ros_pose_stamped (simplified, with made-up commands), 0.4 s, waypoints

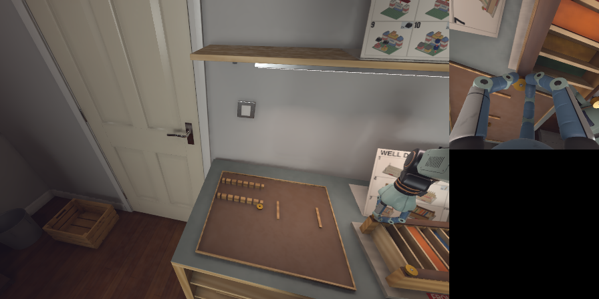R 541 -235 988, -1 0 -100, -99 11 1, 12, tips 0 -19 145, 10 5 144, 2 12 139. Base. Camera 53 227 1574, 78 18 -60, 22 -98 0
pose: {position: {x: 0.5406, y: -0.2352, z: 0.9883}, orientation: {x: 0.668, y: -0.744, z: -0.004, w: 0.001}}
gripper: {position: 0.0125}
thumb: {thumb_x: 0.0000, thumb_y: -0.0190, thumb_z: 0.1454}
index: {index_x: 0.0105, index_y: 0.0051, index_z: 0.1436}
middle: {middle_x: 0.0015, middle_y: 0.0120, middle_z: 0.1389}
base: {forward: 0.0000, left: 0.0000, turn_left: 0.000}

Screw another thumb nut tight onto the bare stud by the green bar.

pose: {position: {x: 0.5445, y: -0.2294, z: 0.9908}, orientation: {x: 0.673, y: -0.740, z: -0.006, w: 0.000}}
gripper: {position: 0.0008}
thumb: {thumb_x: 0.0000, thumb_y: -0.0157, thumb_z: 0.1437}
index: {index_x: 0.0094, index_y: 0.0045, index_z: 0.1425}
middle: {middle_x: 0.0005, middle_y: 0.0098, middle_z: 0.1384}
base: {forward: 0.0001, left: 0.0000, turn_left: 0.000}
